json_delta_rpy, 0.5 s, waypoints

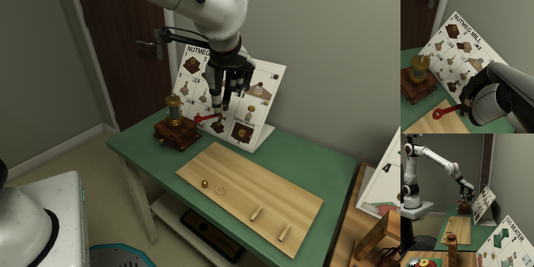R 603 96 199, -4 -1 -100, 70 71 -3, 9, tips 21 51 176, 34 80 178, 9 83 178, -14 61 79, -31 60 72. Base. Camera 330 -362 513, 33 72 -61, 90 -43 -2

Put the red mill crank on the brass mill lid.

{"arm": {"position": {"x": -25.1, "y": 134.6, "z": 47.2}, "rotation": {"roll": 0.2, "pitch": 0.1, "yaw": -25.5}, "grip": 0.00, "thumb": {"thumb_x": 0.2, "thumb_y": 11.3, "thumb_z": -3.7}, "index": {"index_x": -1.2, "index_y": -5.4, "index_z": -1.7}, "middle": {"middle_x": -0.3, "middle_y": -5.3, "middle_z": -2.5}, "ring": {"ring_x": -0.2, "ring_y": 0.4, "ring_z": -0.3}, "little": {"little_x": 0.8, "little_y": -0.5, "little_z": 0.3}}, "base": {"forward": 0.0, "left": -0.2, "turn_left": 0.0}}
